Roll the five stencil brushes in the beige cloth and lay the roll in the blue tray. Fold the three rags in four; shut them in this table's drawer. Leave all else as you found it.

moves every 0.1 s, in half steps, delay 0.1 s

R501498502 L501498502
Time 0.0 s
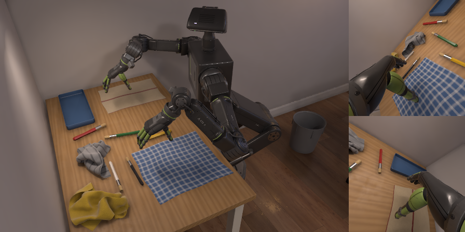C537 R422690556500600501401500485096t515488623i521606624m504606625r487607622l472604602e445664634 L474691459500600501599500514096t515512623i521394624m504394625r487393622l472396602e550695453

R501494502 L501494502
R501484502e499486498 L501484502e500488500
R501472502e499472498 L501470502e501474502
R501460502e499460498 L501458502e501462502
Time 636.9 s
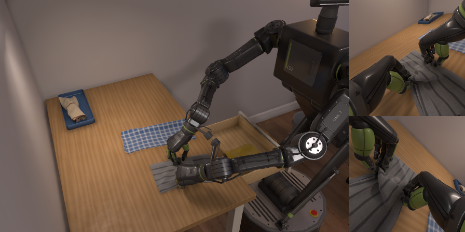C537 R497720458499600499410499456011t514526624i521551626m504553625r487551622l473555609e544664543 L502719435491591540599513493002t516471624i520453624m504454625r488454621l473451609e604667421

R501508502m500495500l500495500
R499506503t501504500i500499500m500500499l500496500
R499506503t501509499i500498500m500500499
R499508503t501514498i500496499m500499499
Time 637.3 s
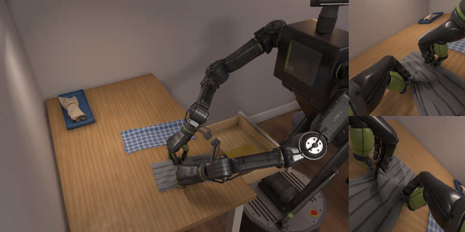C537 R496720458500600500410500456007t515526624i521548625m504550624r487547622l473550609e544664543 L502719435491591540599513493002t516471624i520453624m504454625r488454621l473451609e604667421

R498508501t501514497i499495498
R496506501
Rt501511498i499495498m500497500
hold
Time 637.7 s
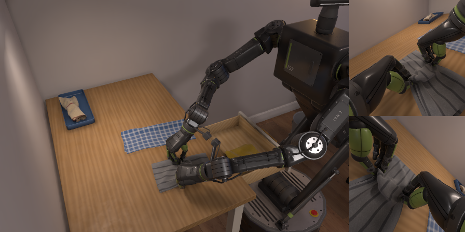C537 R496720458500600500410500456002t515531624i520547625m504549624r487547622l473549609e544664542 L502719435491591540599513493002t516471624i520453624m504454625r488454621l473451609e604667421

hold
Rt501512497i500494498m501497499
R501508502
hold
Rm500497499
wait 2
R501506504
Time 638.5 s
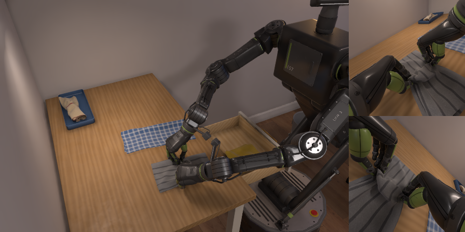C537 R495720458500600500410500456001t515531625i521547624m504547625r487547622l473549609e544664542 L502719435491591540599513493002t516471624i520453624m504454625r488454621l473451609e604667421

Rm500497499
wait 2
Rt501518495i499492497m501496498
Rt501521493i498490495m501495497
Ri498490496
R503502503
R501498504498498501500 L502488499498500501500
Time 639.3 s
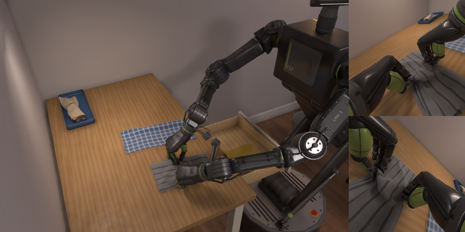C537 R495720458500600500410500456000t515532624i519548625m504547625r487547622l473549609e544664542 L502719435491591540599513493002t516471624i520453624m504454625r488454621l473451609e604667421

R500492504497494499500 L502480499496500500500
R500484506495490498500 L504476500495500498500
R498476507495490498500 L505474502495500498500
R498474505495490498500 L505474502495498498500
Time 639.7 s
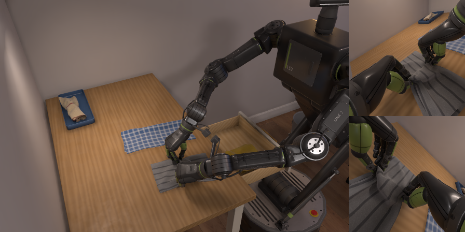C537 R495718459501600497413500451000t515533624i520547625m504547625r487547622l473549609e542663546 L502715434492593537599512493002t516471624i520453624m504454625r488454621l473451609e605666419

R497472503494488496500 L505474502495498498500
R498472505494486496500 L507476502495500498500
R498472505494486496500 L504476500
R496474506494488496500 L504478500497500499500
